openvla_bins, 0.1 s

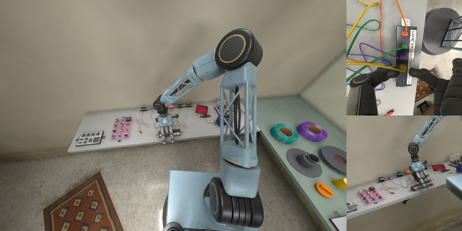R -46 119 916, 10 71 70, 12 69 -72, 20, tips 0 -23 157, 30 120 161, 0 21 160, -30 121 160. Camera 831, 0 -64 -77

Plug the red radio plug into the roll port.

127 122 122 126 123 124 33 128 128 128 128 128 128 128 128 128 128 128 128
